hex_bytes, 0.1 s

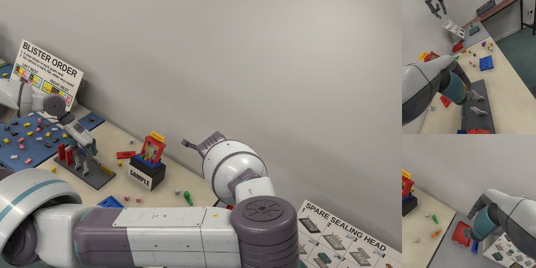R 210 943 874, 2 100 0, 53 -1 85, 16, tips 21 32 153, 23 84 155, 8 54 93. L -296 1158 1075, 9 99 -7, -94 11 33, 5, tips 22 -39 153, 24 -75 155, 8 -54 93. Base. Camera 1274, 11 66 75, 99 -17 0

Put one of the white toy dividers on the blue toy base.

800800800800800800DD48008008008008008008008008007FD80A851800800800FFD8057EF80080881E801800800800800800800
